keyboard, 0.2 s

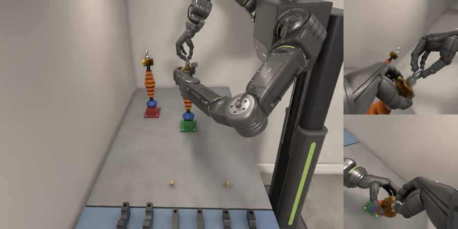R 51 307 1033, 21 98 -2, -97 21 10, 8, tips 12 28 103, 19 48 105, 3 49 105, -11 53 101, -23 45 92. L 52 365 1038, 48 9 88, 88 1 -48, 49, tips 12 -8 104, 18 -70 105, 3 -70 105, -10 -70 102, -24 -67 92. Base. Camera 663, -2 49 87, 100 4 0

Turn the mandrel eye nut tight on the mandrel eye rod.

R> d4 r7 q25 z12 thumb 0 -2 1 index 0 4 0 middle 0 2 0 ring 0 1 1 little 0 6 0 L> x15
